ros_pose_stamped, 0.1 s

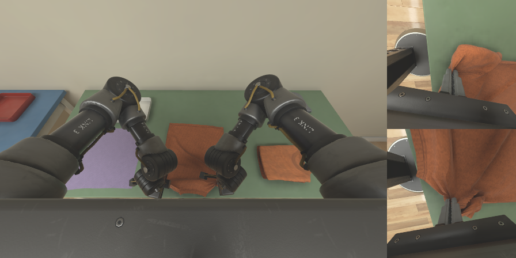R 263 -118 31, 13 2 -99, 99 11 13, 3. L 253 134 30, 13 -3 -99, 97 -19 13, 3. Base. Head 0 57. Camera 120 0 697, 54 0 -84, 0 -100 0
right_pose: {position: {x: 0.2632, y: -0.1182, z: 0.0312}, orientation: {x: 0.666, y: 0.743, z: 0.050, w: 0.044}}
right_gripper: {position: 0.0034}
left_pose: {position: {x: 0.2533, y: 0.1345, z: 0.0295}, orientation: {x: 0.771, y: 0.633, z: 0.042, w: 0.051}}
left_gripper: {position: 0.0032}
base: {forward: 0.0000, left: 0.0000, turn_left: 0.000}
head: {pan: 0.000, tilt: 1.000}

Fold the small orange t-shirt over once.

right_pose: {position: {x: 0.2609, y: -0.1181, z: 0.0255}, orientation: {x: 0.660, y: 0.748, z: 0.051, w: 0.045}}
right_gripper: {position: 0.0000}
left_pose: {position: {x: 0.2498, y: 0.1345, z: 0.0238}, orientation: {x: 0.775, y: 0.628, z: 0.044, w: 0.054}}
left_gripper: {position: 0.0000}
head: {pan: -0.003, tilt: 0.999}
